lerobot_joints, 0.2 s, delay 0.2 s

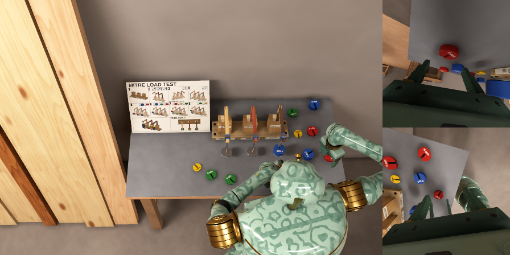R joints 23 72 -27 132 119 -125 -9, 305 -343 224, -6 -1 -100, -98 -18 6, 78. L joints 32 -3 -70 78 54 -55 -5, 337 -214 65, 9 -71 -70, 99 13 0, 78. Torso joints 419. Base. Camera -320 385 1961, 48 -9 -87, -26 -96 -5
{"right_j1.pos": 23.5, "right_j2.pos": 71.7, "right_j3.pos": -26.5, "right_j4.pos": 131.7, "right_j5.pos": 119.2, "right_j6.pos": -124.6, "right_j7.pos": -8.7, "right_grip.pos": 71, "left_j1.pos": 31.9, "left_j2.pos": -3.2, "left_j3.pos": -69.8, "left_j4.pos": 77.9, "left_j5.pos": 53.9, "left_j6.pos": -55.3, "left_j7.pos": -5.0, "left_grip.pos": 71, "t1.pos": 419.0, "forward.pos": 0.0, "left.pos": 0.0, "turn_left.pos": 0.0}

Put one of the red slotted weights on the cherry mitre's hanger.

{"right_j1.pos": 23.5, "right_j2.pos": 71.7, "right_j3.pos": -26.5, "right_j4.pos": 131.6, "right_j5.pos": 119.2, "right_j6.pos": -124.6, "right_j7.pos": -8.8, "right_grip.pos": 71, "left_j1.pos": 32.3, "left_j2.pos": -4.9, "left_j3.pos": -70.3, "left_j4.pos": 73.8, "left_j5.pos": 54.5, "left_j6.pos": -52.6, "left_j7.pos": -8.0, "left_grip.pos": 71, "t1.pos": 419.0, "forward.pos": 0.0, "left.pos": -0.1, "turn_left.pos": 0.0}
